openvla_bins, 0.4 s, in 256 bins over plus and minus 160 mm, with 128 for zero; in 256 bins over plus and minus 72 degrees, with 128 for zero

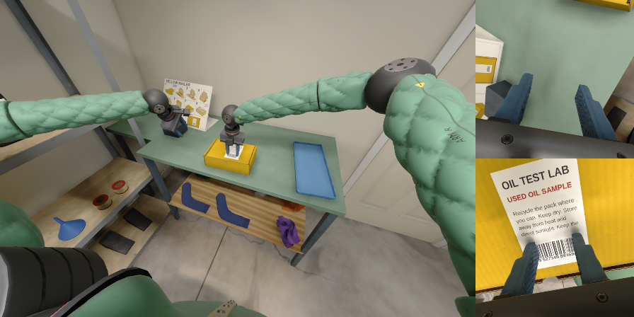R -26 -30 817, 0 75 66, 96 20 -22, 40. L -271 -141 777, 14 33 93, -25 92 -29, 50. Base. Head 17 41. Camera 1450, 0 -74 -67

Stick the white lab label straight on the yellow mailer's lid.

123 141 117 128 128 128 92 128 128 127 128 128 128 117 128 128 128 128 128
